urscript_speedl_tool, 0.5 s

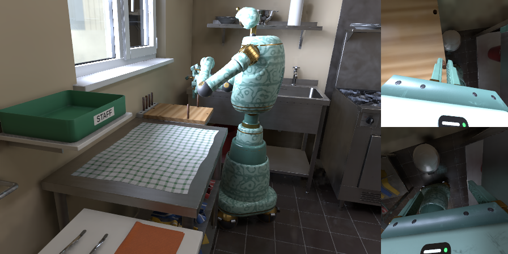R 57 513 2185, 0 100 0, 26 0 97, 110. L 56 405 1859, -29 94 20, 57 0 82, 12. Base. Camera 1413, 1 34 94, 100 -3 0

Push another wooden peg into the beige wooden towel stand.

speedl(in_tool([0.000, 0.000, 0.000, 0.00, 0.00, 0.00]), a=5) # right
rq_move(0) # right
speedl(in_tool([-0.010, 0.002, -0.005, 0.01, -0.49, 0.00]), a=5) # left
rq_move(237) # left
set_base([0.000, 0.000, 0.000])
